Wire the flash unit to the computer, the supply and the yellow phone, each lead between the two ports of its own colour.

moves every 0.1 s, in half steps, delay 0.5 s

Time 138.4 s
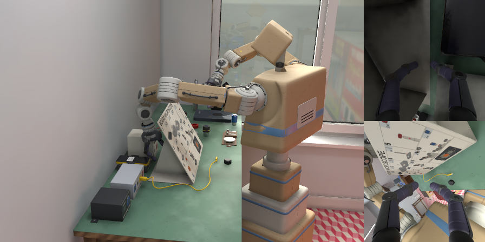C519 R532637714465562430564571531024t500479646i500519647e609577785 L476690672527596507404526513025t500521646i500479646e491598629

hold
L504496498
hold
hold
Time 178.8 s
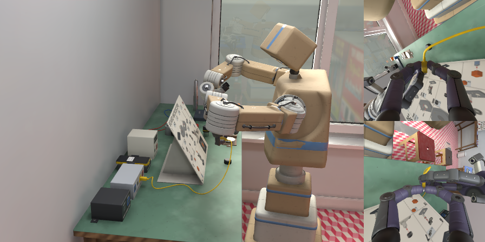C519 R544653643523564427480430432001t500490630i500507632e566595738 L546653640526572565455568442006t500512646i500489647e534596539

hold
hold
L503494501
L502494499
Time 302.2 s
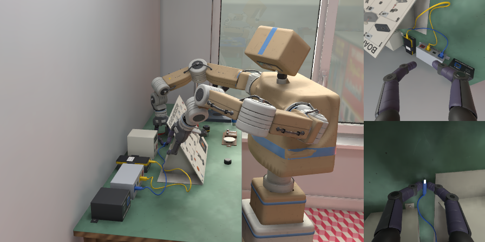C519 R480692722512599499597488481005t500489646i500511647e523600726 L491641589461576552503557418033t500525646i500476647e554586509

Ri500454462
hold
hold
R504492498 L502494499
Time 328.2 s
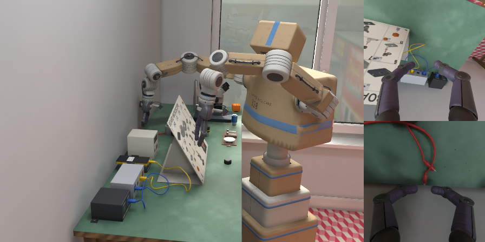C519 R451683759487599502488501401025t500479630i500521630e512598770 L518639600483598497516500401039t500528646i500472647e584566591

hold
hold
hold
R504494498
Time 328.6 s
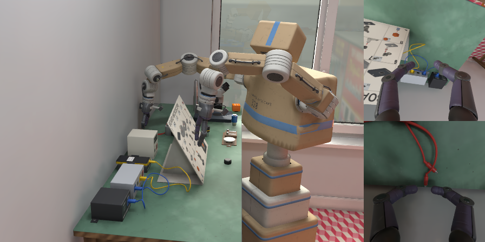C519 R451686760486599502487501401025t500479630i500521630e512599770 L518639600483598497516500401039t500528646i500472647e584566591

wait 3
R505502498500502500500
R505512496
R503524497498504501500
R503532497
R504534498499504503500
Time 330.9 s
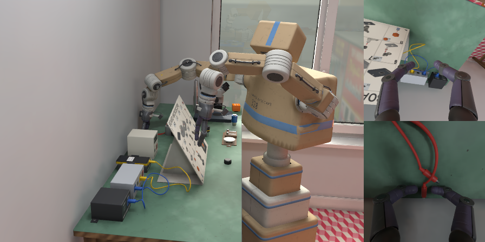C519 R451697759486599502483500401025t500479630i500521630e511606769 L518639600483598497516500401039t500528646i500472647e584566591

hold
Rt500502500i500499500
Rt500506500i500495500
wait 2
Rt500502500i500495500
Rt500502500
Rt500503500i500496500
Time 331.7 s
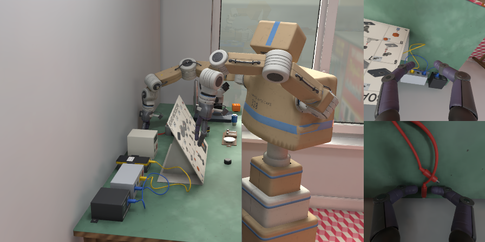C519 R451697759486599502484500401025t500479630i500521630e511606769 L518639600483598497516500401039t500528646i500472647e584566591

Rt500503500i500495500
Rt500504500
Rt500499500i500499500
Rt500508495i500487492
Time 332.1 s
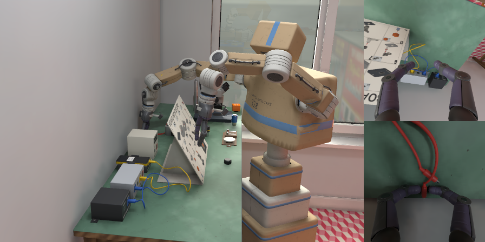C519 R451697759486599502483500401014t500485630i500515630e511606769 L518639600483598497516500401039t500528646i500472647e584566591

Rt500515488i500476481
Rt500520484i500471475
Rt500518486i500473477
Rt500520486i500471476
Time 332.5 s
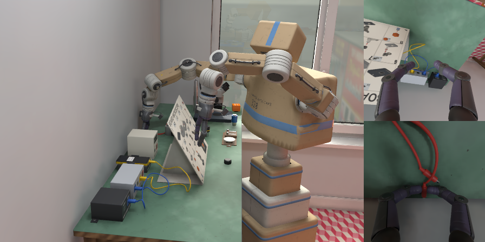C519 R451697759486599502483500401007t500488630i500511631e511606769 L518639600483598497516500401039t500528646i500472647e584566591

Rt500519487
hold
hold
R506494499
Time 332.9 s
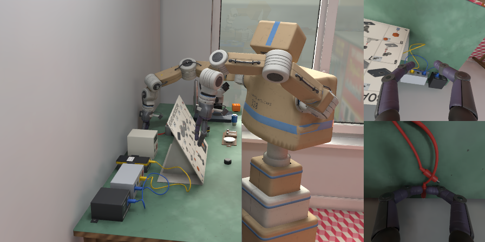C519 R451697759486599502483500401003t500489628i500509629e511606769 L518639600483598497516500401039t500528646i500472647e584566591

R506490499
R508480499
R509470496
R511456491498500501500
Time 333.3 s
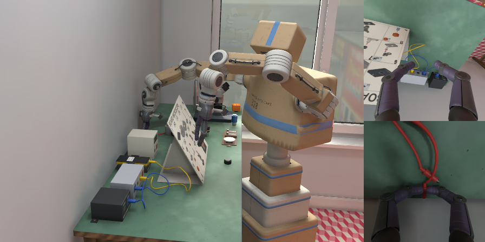C519 R451697759486599502483500401003t500490628i500510629e511606769 L518639600483598497516500401039t500528646i500472647e584566591

R514446483496500500500
R516434471493500499500
R516424458491498500500
R518420446487498499500
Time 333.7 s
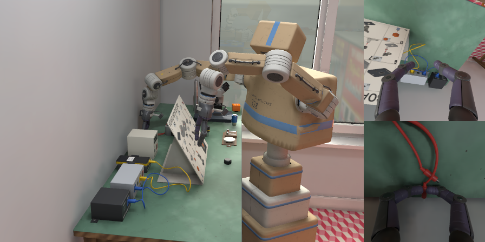C519 R451695759486599502483500401003t500490628i500510630e511605770 L518639600483598497516500401039t500528646i500472647e584566591

R518424437482498499500
R523438433479498498500
R533458431477498497500
R543486433474498496500
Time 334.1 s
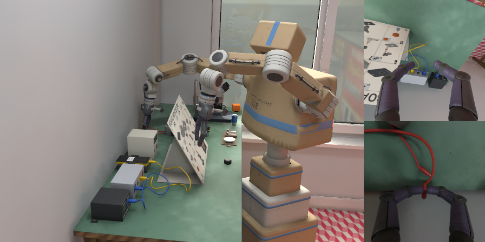C519 R453687757486599500483498401002t500490628i500510629e513599773 L518639600483598497516500401039t500528646i500472647e584566591

R551510438472498497500e514520537
R561536445473498499500
R572558451473496499500
R572562449471496498500
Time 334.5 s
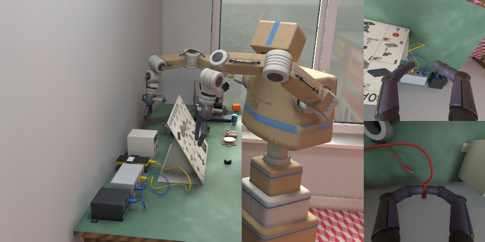C519 R457670743486598487485485402002t500490628i500510629e515593775 L518639600483598497516500401039t500528646i500472647e584566591

R565556443469496498500
R554542435469496498500t500518487i500470474
R540526428469494498500
R528514424471494498500
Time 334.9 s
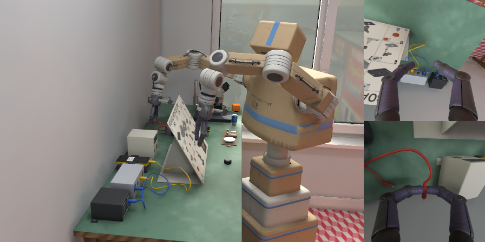C519 R467672729488594470486468406002t500490628i500510629e518597783 L518639600483598497516500401039t500528646i500472647e584566591

R514506428475496498500
R506502434478496499500e482518475
R501500443483496501500e484512474
R500504461487498501500e489512481
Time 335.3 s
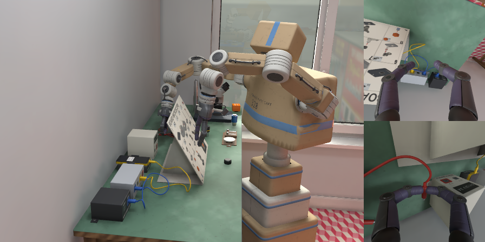C519 R478682719490588453488452413002t500490628i500510629e522607791 L518639600483598497516500401039t500528646i500472647e584566591

R502510475
R502512490
R503510497498500501500
R502506499
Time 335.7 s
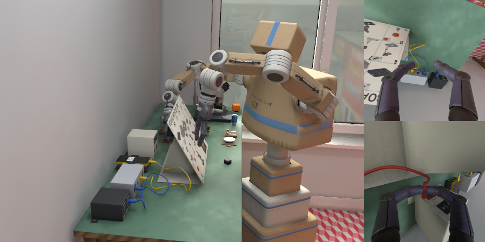C519 R483685703493577437490437423002t500490628i500510629e520612788 L518639600483598497516500401039t500528646i500472647e584567591

hold
hold
hold
hold
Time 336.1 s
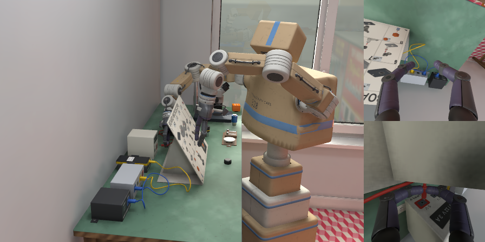C519 R483687695494573431491431428002t500490628i500510629e518614785 L518639600483598497516500401039t500528646i500472647e584566591

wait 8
R502498499
hold
hold
R499496498
R497496497500502500500
R497498497
R497498499t500518488i500470473
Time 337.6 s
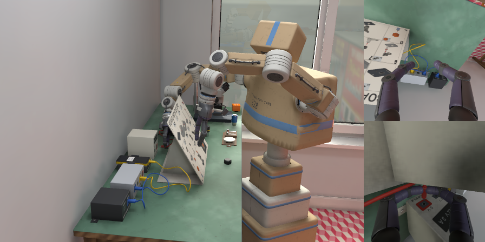C519 R482689695494572431491431429002t500490628i500510629e518614785 L518639600483598497516500401039t500528646i500472647e584566591

R496496500
R493496499
R493496499
R494498501
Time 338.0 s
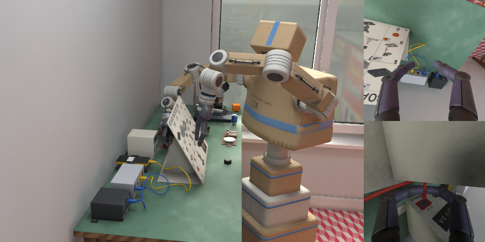C519 R482689695493572431490431429002t500490628i500510629e518614785 L518639600483598497516500401039t500528646i500472647e584566591

R494496501
R492498501
R490498502
R490498502
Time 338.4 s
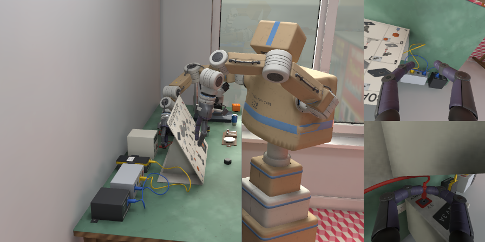C519 R480689695493572431490431429002t500490629i500509629e518615784 L518639600483598497516500401039t500528646i500472647e584566591

R487496501
R486496502
R484496503
R482496504
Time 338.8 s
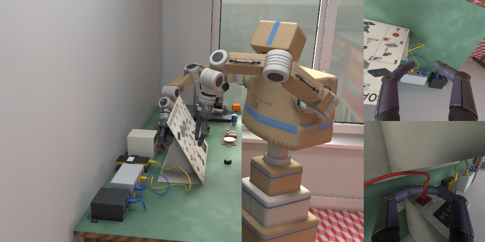C519 R479689695494572431490431429002t500490628i500510629e517615783 L518639600482598497516500401039t500528646i500472647e584566591

R486496502
R486496502
hold
Rt500519486i500471476
